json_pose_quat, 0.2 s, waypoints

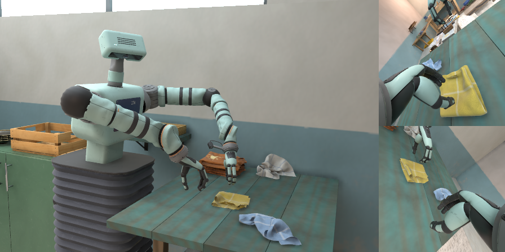R 499 -219 933, 0 0 -100, 83 55 0, 31, tips 13 18 105, 18 61 105, 3 61 106. L 543 56 883, 2 -2 -100, -50 87 -2, 39, tips 13 -14 104, 18 -65 105, 3 -65 105. Base. Camera 919 -1264 1324, -38 91 -16, 92 39 3
{"right": {"position": [0.499, -0.219, 0.933], "rotation": [0.000, -0.473, -0.881, -0.002], "gripper": 0.031, "thumb": [0.013, 0.018, 0.105], "index": [0.018, 0.061, 0.105], "middle": [0.003, 0.061, 0.106]}, "left": {"position": [0.543, 0.056, 0.883], "rotation": [0.006, -0.259, 0.966, -0.010], "gripper": 0.039, "thumb": [0.013, -0.014, 0.104], "index": [0.018, -0.065, 0.105], "middle": [0.003, -0.065, 0.105]}, "base": [0.000, 0.000, 0.000]}

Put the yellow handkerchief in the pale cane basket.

{"right": {"gripper": 0.030, "thumb": [0.013, 0.017, 0.104]}, "left": {"position": [0.538, 0.052, 0.882], "rotation": [0.006, -0.326, 0.945, -0.009], "thumb": [0.013, -0.013, 0.105], "index": [0.018, -0.064, 0.105]}}
